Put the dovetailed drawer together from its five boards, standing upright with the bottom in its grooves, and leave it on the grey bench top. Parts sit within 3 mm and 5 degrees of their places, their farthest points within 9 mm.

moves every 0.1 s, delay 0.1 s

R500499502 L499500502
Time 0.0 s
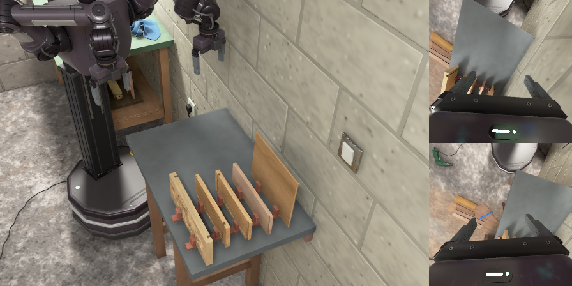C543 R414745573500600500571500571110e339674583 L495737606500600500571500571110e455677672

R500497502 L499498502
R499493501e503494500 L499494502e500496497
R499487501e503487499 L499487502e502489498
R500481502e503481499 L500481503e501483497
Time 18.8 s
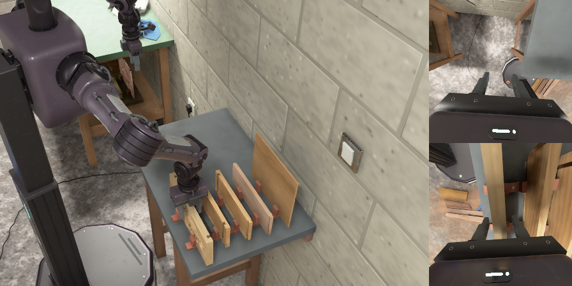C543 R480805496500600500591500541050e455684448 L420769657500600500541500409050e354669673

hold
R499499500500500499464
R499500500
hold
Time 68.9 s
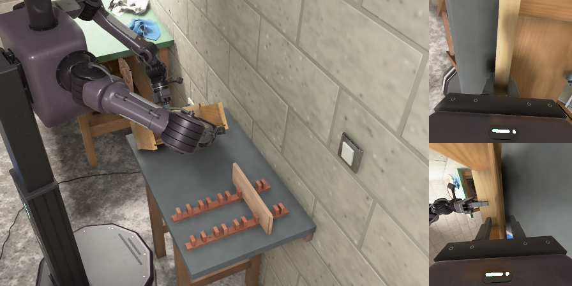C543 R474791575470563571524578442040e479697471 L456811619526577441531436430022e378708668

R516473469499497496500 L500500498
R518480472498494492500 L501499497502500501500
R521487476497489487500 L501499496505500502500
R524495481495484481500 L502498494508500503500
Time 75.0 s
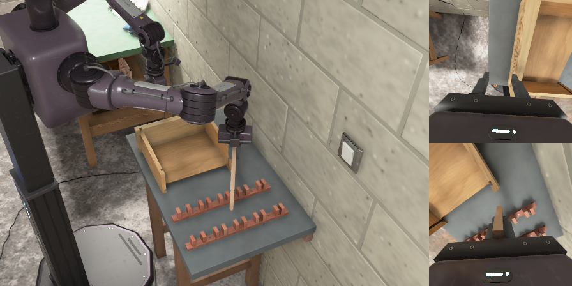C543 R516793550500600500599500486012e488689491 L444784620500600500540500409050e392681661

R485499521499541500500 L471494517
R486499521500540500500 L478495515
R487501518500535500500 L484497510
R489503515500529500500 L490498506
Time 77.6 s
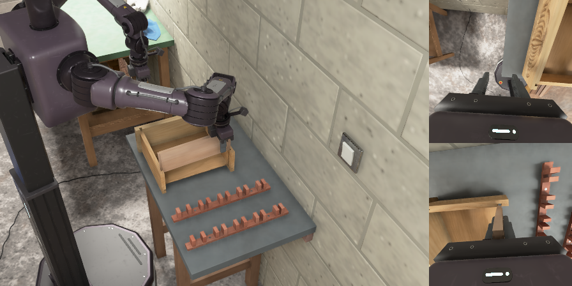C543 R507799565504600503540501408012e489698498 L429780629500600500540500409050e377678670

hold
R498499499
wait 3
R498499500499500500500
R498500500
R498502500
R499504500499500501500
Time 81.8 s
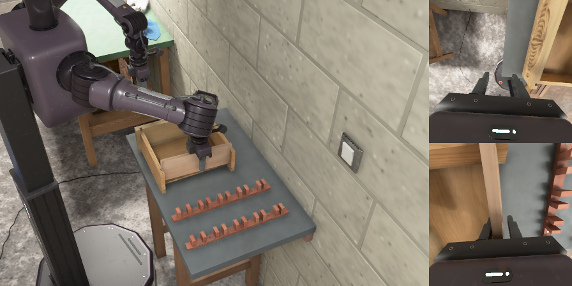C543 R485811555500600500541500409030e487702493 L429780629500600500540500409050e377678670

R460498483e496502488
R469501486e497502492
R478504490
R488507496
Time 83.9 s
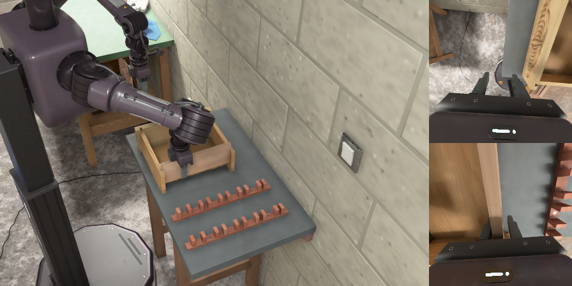C543 R472813550500600500541500409030e485704487 L429780629500600500541500409050e377678670

R528500513
R523502511
R514505507
R506507502
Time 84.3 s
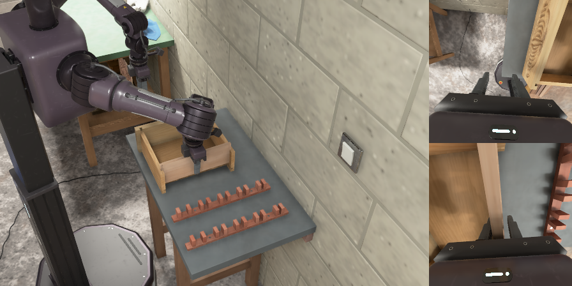C543 R483814555499600500541500409030e486704492 L430780629500600500540500409050e377678670

R500508500e502501508
R499509499e501503507
R498511499e500506506
R497515499e500508507
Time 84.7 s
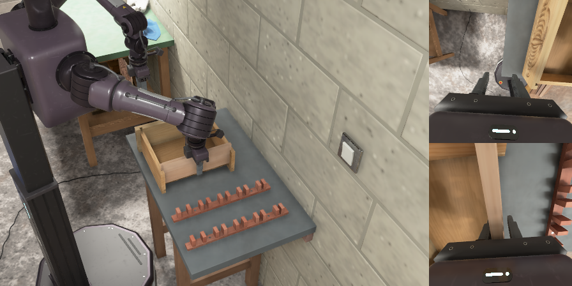C543 R484816555500600501541501409030e487704493 L429780629500600500540500409050e377678670

R496518499e500509509
R496521498
R497523498
R497521498
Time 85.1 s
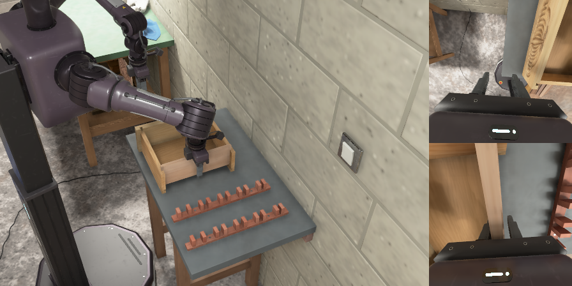C543 R484818555500600501541501409030e487705494 L429780629500600500540500408050e377678670

R497517498
R496515498
hold
hold
R497507498
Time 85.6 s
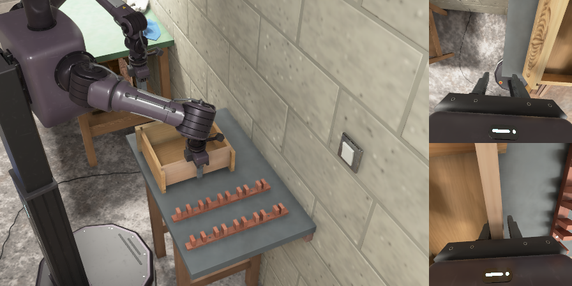C543 R484820555499600502541502409030e487706495 L429780629500600500540500409050e377678670

R497498498
R497481498499500500500
R498462499
R498452499
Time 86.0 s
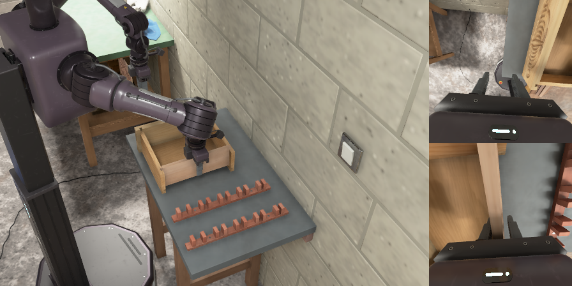C543 R484814555499600501541501409030e487705493 L430781630500600500541500409050e377678670

R498453500500500500500
R499463505
R499476510
R499491512e505494515
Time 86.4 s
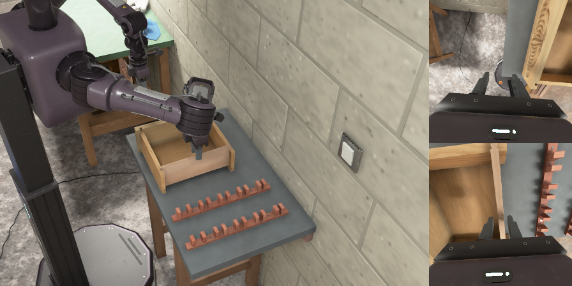C543 R484796556499600501540501409030e486698488 L429780629500600500540500409050e377678670

R499503511499500500500e505499517
R498508506
R497509501
R498509499
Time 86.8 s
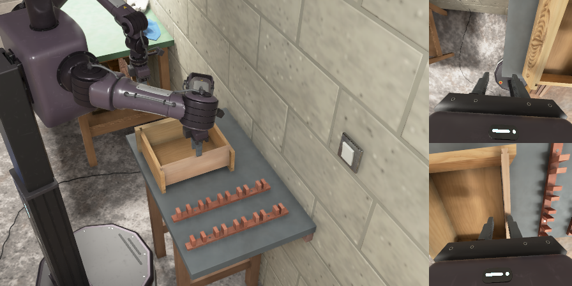C543 R484797560499600500540500409030e488697493 L429780630500600500540500409050e377678670

R499510499
R498513499500500501500
R497516500
R497519499
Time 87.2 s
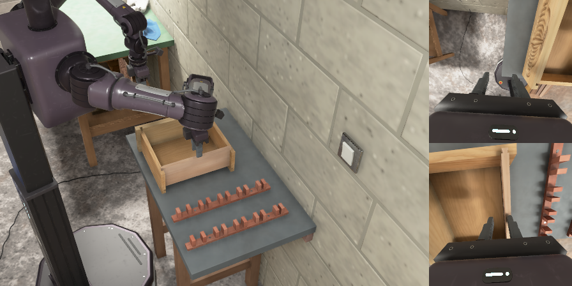C543 R484798560500600500540500409030e488698494 L429780629500600500540500409050e377678670

R496522499
R496523499
R496521499
hold
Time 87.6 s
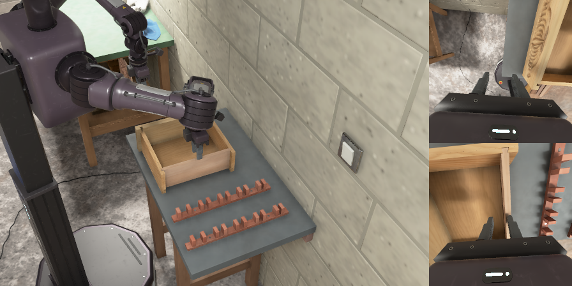C543 R484801560500600498541498409031e488699496 L429780629500600500540500409050e377678670

R496514499
R496504499
R496493499
R498479498
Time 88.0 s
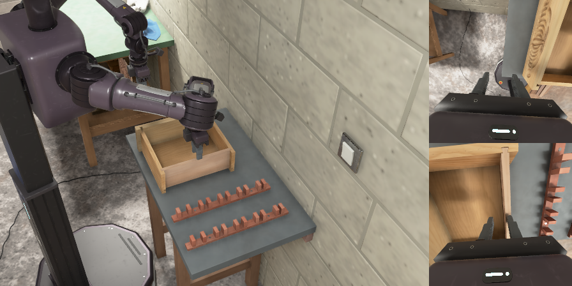C543 R484801560500600498541499409030e488699496 L429781630500600500540500409050e377678670

R502467494
R505466489
R509471484
R512475483
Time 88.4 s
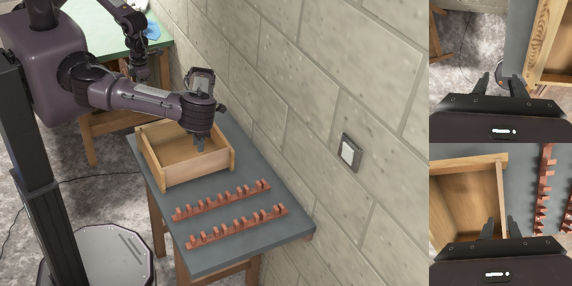C543 R486788557499600500540501409030e487695489 L429780629500600500540500409050e377678670

R513479483
R509485488e497489490
R504490492e498490496
R502495496
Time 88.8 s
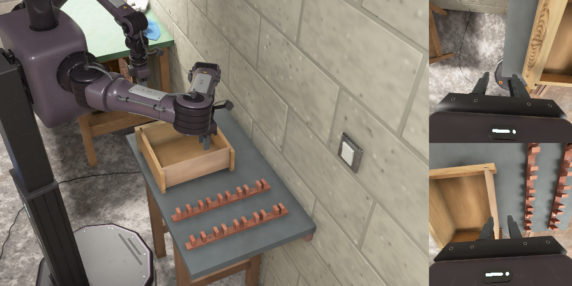C543 R491780551499600501540501409030e484690481 L430780629500600500540500409050e377678670

hold
hold
hold
hold
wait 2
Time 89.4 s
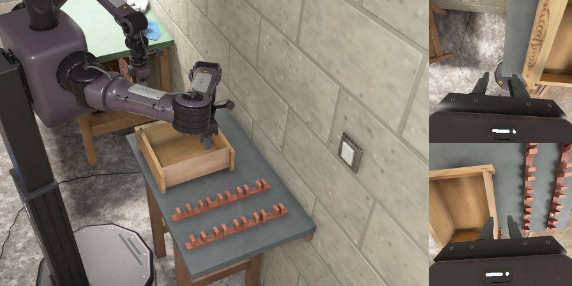C543 R492780550499600500540501409030e484689480 L429780629500600500540500409050e377678670

hold
R501503505
R504508510
R509515517
R514521524
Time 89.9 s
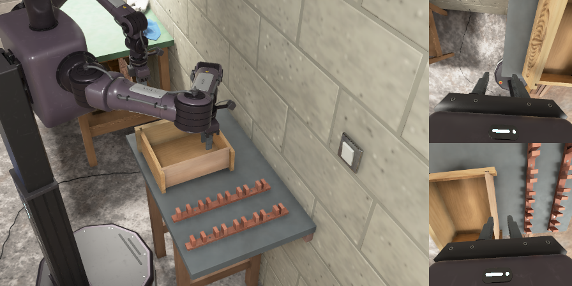C543 R493782553499600500540501409030e485689483 L429780629500600500540500409050e377678670

R516525528500500499500
R516526529
R513523525500500499500
R510520519
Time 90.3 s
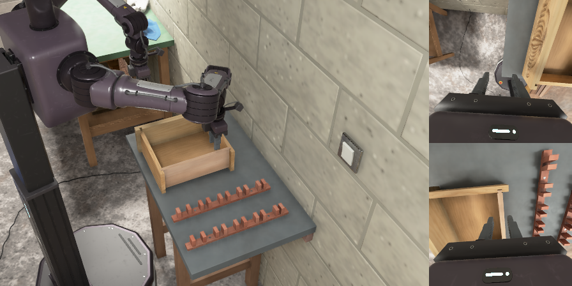C543 R501793565499600500540500409030e489694497 L429780629500600500540500409050e377678670

R506517511
R502513504
R500509501
R498508500
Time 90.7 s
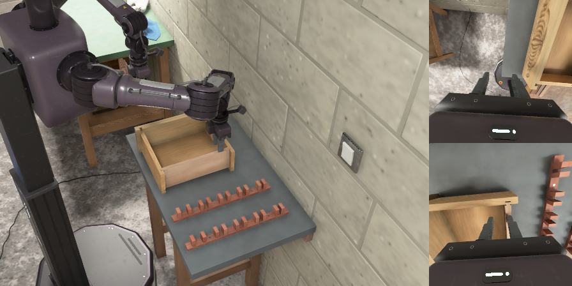C543 R504800569500600500540500408030e490698505 L429780629500600500540500409050e377678670

R497510500
R496512500
R496513500
R496514500
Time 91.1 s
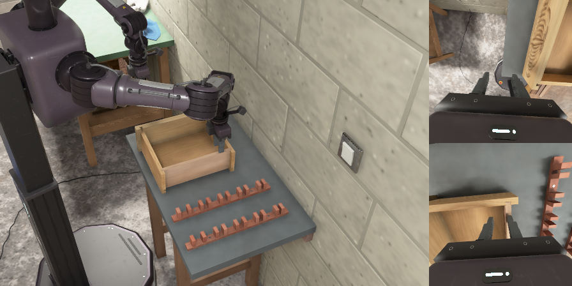C543 R504801569501600499540499408031e490698506 L429780629500600500540500409050e377678670

R496509500
R496502499e500499498
R496489499e501491496
R495475497e501488491
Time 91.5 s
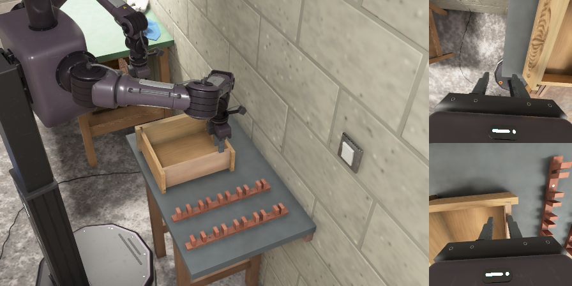C543 R504801569500600498540499409030e490698506 L430781629500600500540500409050e377678670

R494468491501500500500 Le501497499
R491469484
R490474479
R490479475
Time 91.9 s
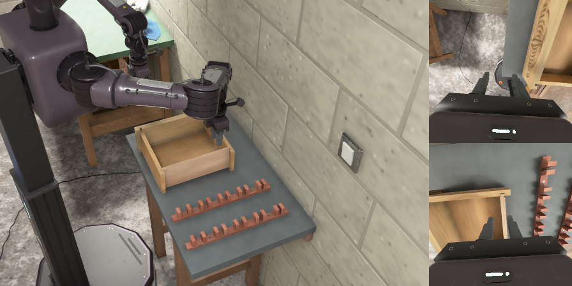C543 R501788565500600500541500409030e489692499 L429780629500600500540500409050e377677670

R490482476
R490483478
R492487483
R494492489e497494492
